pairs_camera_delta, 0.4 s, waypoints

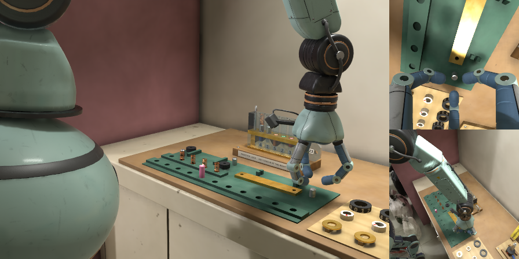R 234 104 795, -2 97 26, 82 -13 56, 32, tips 0 -24 132, 21 12 133, -21 12 132. Base. Camera 341, 1 -97 -26

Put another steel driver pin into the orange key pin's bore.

position x=+0 y=+4 z=+2 rotation rx=+0.0 ry=-0.3 rz=-0.2 grip=-6 thumb thumb_x=+0 thumb_y=+6 thumb_z=+0 index index_x=-4 index_y=-2 index_z=+0 middle middle_x=+4 middle_y=-2 middle_z=+0 | base forward=+0 left=+0 turn_left=+0.0
